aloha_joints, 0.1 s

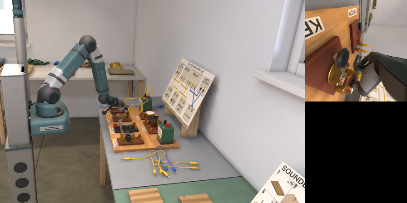R joints -22 37 130 -50 -65, 571 184 63, 76 -28 -59, 37 93 3, 1, tips 17 35 106, 18 57 108, 7 46 62. Torso joints 649. Base. Camera -1 -1443 755, 39 86 -33, 92 -39 7
[-0.389, 0.641, 2.274, -0.870, -1.127, 0.01, 0.017, 0.035, 0.106, 0.018, 0.057, 0.108, 0.007, 0.046, 0.062, 0.649, 0.000, 0.000, 0.000]

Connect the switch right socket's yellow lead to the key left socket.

[-0.387, 0.662, 2.266, -0.875, -1.130, 0.00, 0.020, 0.058, 0.090, 0.023, 0.034, 0.091, 0.007, 0.046, 0.062, 0.648, 0.000, 0.000, 0.000]
